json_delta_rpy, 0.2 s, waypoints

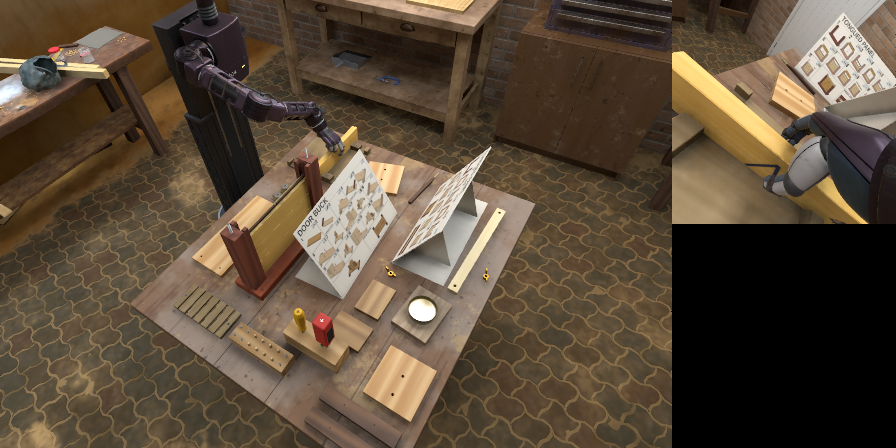R 508 71 56, 0 0 -100, 100 0 0, 45, tips 13 11 104, 20 68 105, 5 68 105, -8 34 56, -18 33 50. Base. Camera 1359 -1022 1232, -41 50 -77, 83 55 -8

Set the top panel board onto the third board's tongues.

{"arm": {"position": {"x": 0.5, "y": -0.1, "z": 0.7}, "rotation": {"roll": -0.5, "pitch": -0.2, "yaw": 0.0}, "grip": 0.21, "thumb": {"thumb_x": 0.0, "thumb_y": 13.0, "thumb_z": 0.0}, "index": {"index_x": 0.1, "index_y": -14.3, "index_z": 0.2}, "middle": {"middle_x": 0.0, "middle_y": -13.5, "middle_z": 0.2}, "ring": {"ring_x": 0.0, "ring_y": 0.0, "ring_z": 0.1}, "little": {"little_x": 0.2, "little_y": -0.5, "little_z": -0.2}}, "base": {"forward": 0.1, "left": 0.8, "turn_left": 0.0}}
